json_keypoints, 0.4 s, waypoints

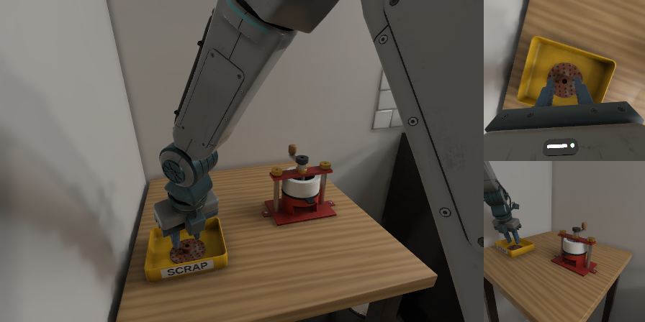R 533 196 46, 33 13 -94, 38 -92 0, 36. Camera 93 159 407, 90 -18 -41, -22 -98 -4
{"arm": {"points": [493.8, 180.3, 158.6, 522.1, 222.2, 46.2, 543.7, 170.4, 46.3]}}

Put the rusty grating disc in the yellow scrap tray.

{"arm": {"points": [490.2, 178.3, 241.3, 486.6, 230.0, 122.2, 524.8, 137.9, 122.8]}}
